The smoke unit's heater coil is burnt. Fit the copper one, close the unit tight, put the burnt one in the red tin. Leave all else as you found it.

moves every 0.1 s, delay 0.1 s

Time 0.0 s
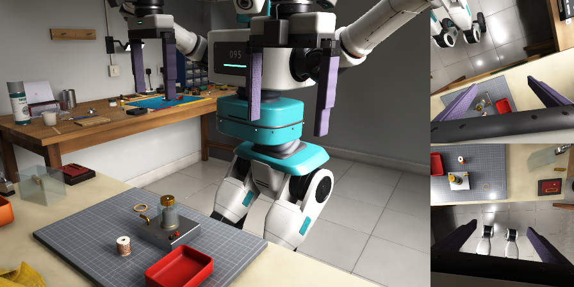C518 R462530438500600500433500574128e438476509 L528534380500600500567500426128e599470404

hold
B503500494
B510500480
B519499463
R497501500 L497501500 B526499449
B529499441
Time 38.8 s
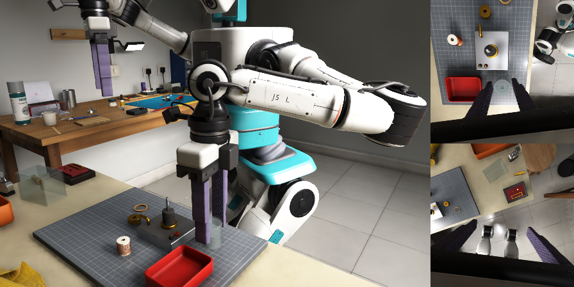C518 R426530452500600500456500590128e423475526 L496581371500600500546500589049e570529376

L498477500500500500489
L490469503
L482465506e489422492
L471470510e477408498
L461481515e461418504
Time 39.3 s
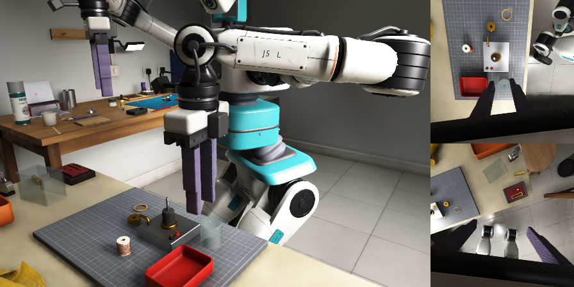C518 R426530452500600500456500590128e423476526 L491566373500600500546500589038e567509373

L463494514
L473504510
L485506505
L494503502
hold
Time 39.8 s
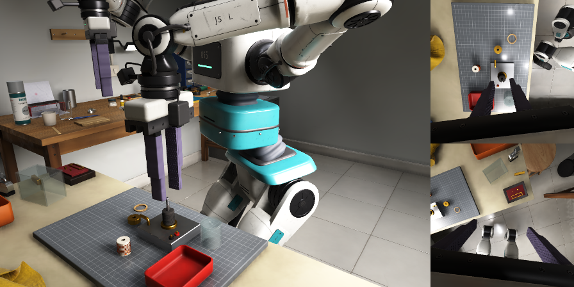C518 R426530452500600500456500590128e423476526 L476565378501600500546500589038e550482374

hold
L500510500
L500519500
L500524500
L500524500
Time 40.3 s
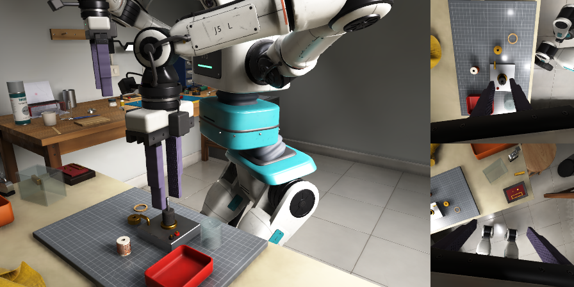C518 R426530452500600500456500590128e423476526 L476570378500600500546500589038e549484374

L500517500
L500508500
hold
hold
L500500500500500500480
hold
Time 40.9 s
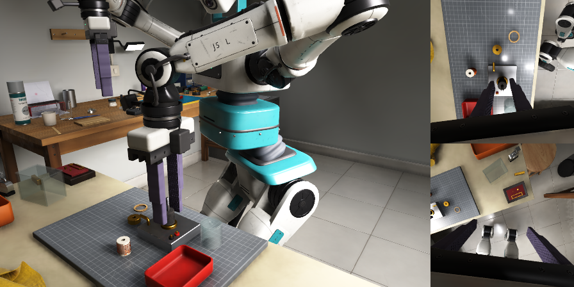C518 R426530452500600500456500590128e423476526 L476576378500600500546500589038e547485373

hold
hold
L500498500
L500488500
L500477500500500500496
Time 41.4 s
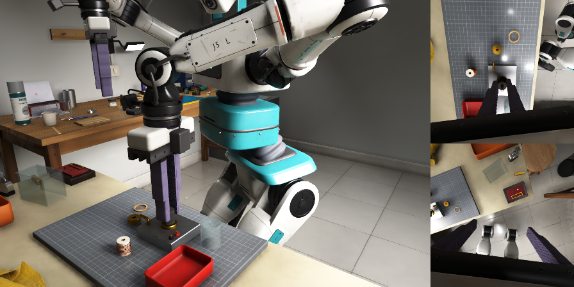C518 R426530452500600500456500590128e423476526 L476576378500600500546500589021e547485373

L500467500
L501463497
L505473481
L510487464
L513502456
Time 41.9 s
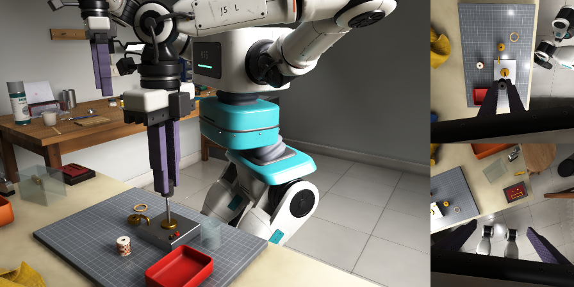C518 R426530452500600500456500590128e423476526 L478560372500600500546500589021e552482375

L513513455
L512523458e506518495
L511529463e502517495
L507529475e499512496
L503524488
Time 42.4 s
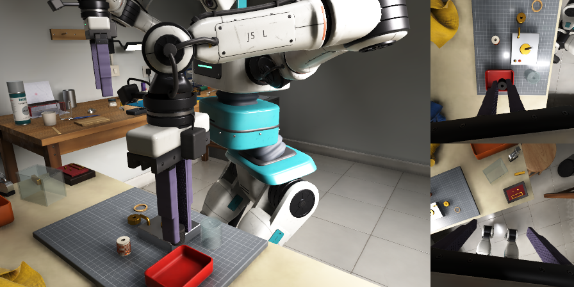C518 R426530452500600500456500590128e423476526 L485570350500600501546499589021e556491372

L501514496
hold
hold
hold
hold
L499511501
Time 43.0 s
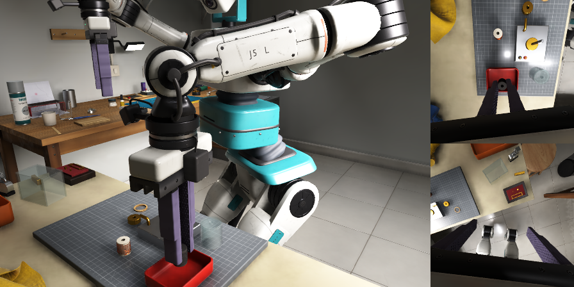C518 R426530452500600500456500590128e423475526 L485575348500600500546500589021e555493371

L499520501
L500517500
L500509500500500501510
L500503500500500501507
hold
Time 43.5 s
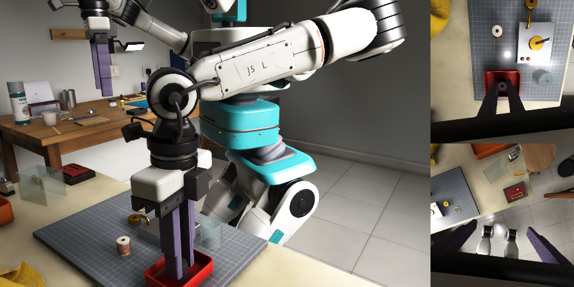C518 R426530452500600500456500590128e423475526 L485582349500600500546500589021e554494371

hold
hold
hold
L500499500
L500492500
L498484501500502500510
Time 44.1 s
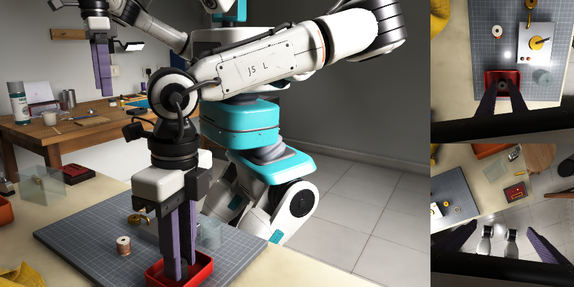C518 R426530452500600500456500590128e423475526 L485582348500600500546500589028e554495371

L486481508500509500500
L474483516500517499500
L467489521500528499500
L463496522500538500500
L463502522500542501500
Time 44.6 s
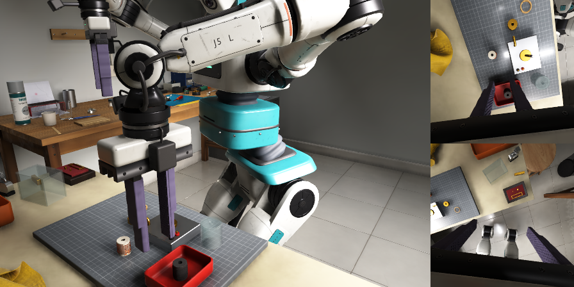C518 R426530452500600500456500590128e423475526 L473573356501600500574500568038e545487372

L465506521500541501500
L474509516501533500500
L485511510501522500500
L493507504500511501500
L498502501
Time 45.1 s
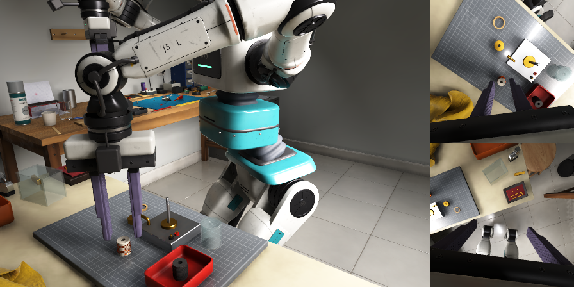C518 R426530452500600500456500590128e423475526 L459578364501600500599499514038e529485373

hold
hold
hold
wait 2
L501500499
hold
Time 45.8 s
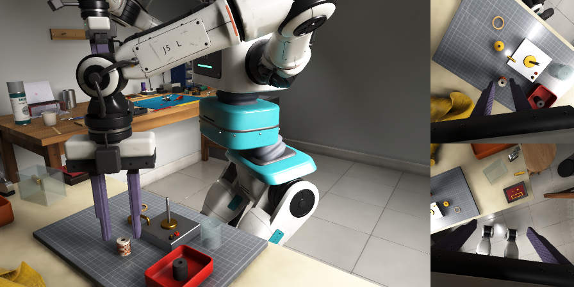C518 R426530452500600500456500590128e423475526 L459578364500600500599500513038e529485373

hold
hold
L500510501
L500519501
L500517500
L499508500500500500480
